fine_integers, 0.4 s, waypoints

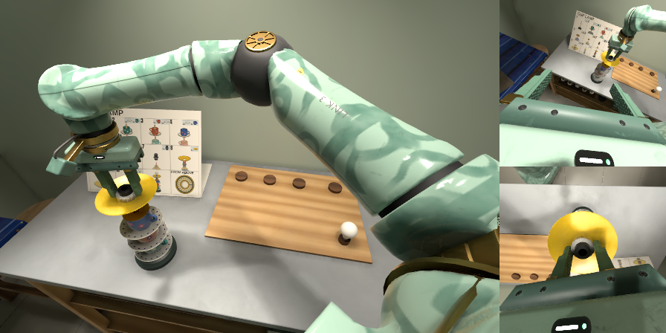R 561 -56 253, 0 0 -100, 56 83 0, 40. L 386 278 469, 70 -48 -53, -56 -83 1, 110. Base. Head -39 40. Camera 134 -53 598, 59 -48 -64, -63 -78 0
56073,-5576,25255,-9227,-29975,-41,3963,38558,27820,46880,24133,-7330,13341,11000,0,0,0,-6815,6987

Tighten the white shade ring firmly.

56034,-5491,25199,-15761,-27087,-68,5163,38543,27811,46888,24132,-7331,13341,11000,-1,8,3,-6812,6987
